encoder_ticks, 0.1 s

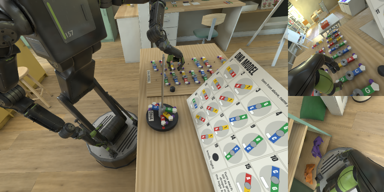R joints -34 18 -16 75 69 -20 39, 120 -144 545, 10 87 -48, 43 -47 -77, 96, tips 15 -12 123, 21 106 124, 4 106 125, -13 107 122, -28 104 102. L joints 73 65 -108 127 25 -77 116, 407 289 865, 6 -7 -100, -82 -57 -1, 29, tips 15 -25 125, 24 -69 125, 6 -69 125, -10 -40 66, -21 -39 59. Torso joints 462. Base. Camera 620 -331 1307, -41 57 -71, 85 52 -8
1660,2251,1863,2901,2834,1824,2492,96,15,-12,123,21,106,124,4,106,125,-13,107,122,-28,104,102,2884,2784,822,3489,2330,1166,3371,29,15,-25,125,24,-69,125,6,-69,125,-10,-40,66,-21,-39,59,462,0,0,2048

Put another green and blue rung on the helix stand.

1660,2251,1863,2901,2833,1824,2492,96,15,-12,123,21,106,124,4,106,125,-13,107,122,-28,104,102,2877,2781,821,3484,2323,1169,3375,29,15,-25,125,24,-69,125,6,-68,125,-10,-40,66,-21,-39,58,462,0,0,2048
